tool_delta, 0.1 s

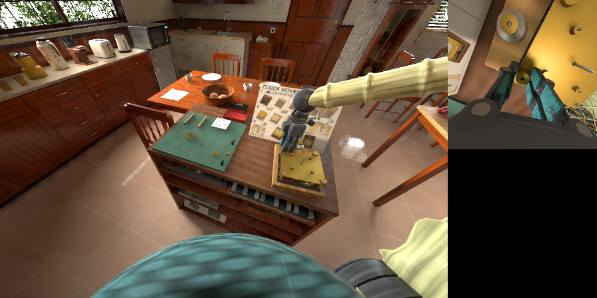R 300 498 507, 0 100 -1, -10 -1 -100, 28. Base. Camera 605, 0 71 70, 100 0 0

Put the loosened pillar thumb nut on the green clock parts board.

R500500500500500554500 B500500500
